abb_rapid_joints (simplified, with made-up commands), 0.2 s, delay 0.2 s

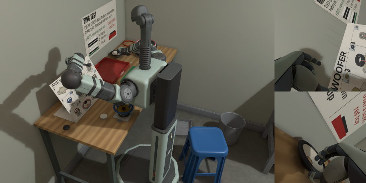R joints 92 46 28 47 1 18 -32, 668 -592 33, 42 -26 -87, 74 -46 49, 26, tips 13 20 104, 20 59 105, 5 58 105, -8 34 55. L joints 147 47 54 123 38 13 -46, 528 132 308, 42 -8 -91, -79 47 -40, 45, tips 13 0 104, 13 -78 105, 5 -37 63, -8 -34 55. Torso joints 690. Base. Camera -498 993 1089, 41 -68 -61, -85 -52 1
T_ROB_R: MoveAbsJ [92.0,45.8,28.1,46.5,0.6,18.3,-31.8], v10, fine, tool0;
T_ROB_R: g_MoveTo 25.6;
T_ROB_R: Set_thumb [12.8,20.1,104.2];
T_ROB_R: Set_index [19.7,58.5,105.5];
T_ROB_R: Set_middle [5.0,58.2,105.0];
T_ROB_R: Set_ring [-8.2,33.7,55.0];
T_ROB_L: MoveAbsJ [146.9,47.3,53.9,122.7,38.4,12.9,-46.1], v10, fine, tool0;
T_ROB_L: g_MoveTo 44.6;
T_ROB_L: Set_thumb [13.0,-0.4,104.4];
T_ROB_L: Set_index [12.9,-78.3,105.4];
T_ROB_L: Set_middle [5.0,-36.8,62.7];
T_ROB_L: Set_ring [-8.2,-33.8,55.5];
Set_torso [689.6];
Set_base [0.0,0.0,0.0];

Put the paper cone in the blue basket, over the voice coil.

T_ROB_R: MoveAbsJ [88.8,44.5,28.7,42.9,-0.1,17.3,-30.5], v80, fine, tool0;
T_ROB_R: g_MoveTo 26.0;
T_ROB_R: Set_thumb [12.9,19.9,104.2];
T_ROB_R: Set_index [19.7,58.7,105.2];
T_ROB_R: Set_middle [5.0,58.4,105.1];
T_ROB_R: Set_ring [-8.3,33.8,54.8];
T_ROB_L: g_MoveTo 44.4;
T_ROB_L: Set_thumb [12.9,-0.1,105.0];
T_ROB_L: Set_index [13.0,-78.4,105.7];
T_ROB_L: Set_middle [5.0,-36.8,62.8];
T_ROB_L: Set_ring [-8.2,-33.8,55.8];
Set_base [-0.2,0.1,0.0];
